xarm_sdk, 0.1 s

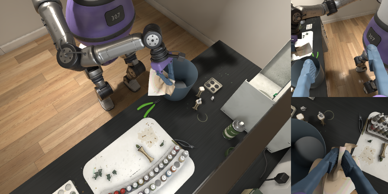R 644 -66 239, 48 10 -87, 21 -98 0, 2. L 388 199 432, -14 -87 -46, -99 10 13, 100. Camera 899 -432 862, -37 33 -87, 65 76 1
right.set_servo_cartesian([644.1, -66.0, 238.9, 179.9, -29.4, 12.0])
right.set_gripper_position(16)
left.set_servo_cartesian([388.1, 199.0, 432.0, 164.6, -61.3, -82.0])
left.set_gripper_position(850)

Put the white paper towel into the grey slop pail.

right.set_servo_cartesian([639.1, -18.2, 248.0, 179.8, -28.3, 18.5])
right.set_gripper_position(28)
left.set_servo_cartesian([388.1, 199.3, 431.9, 164.6, -61.3, -82.0])
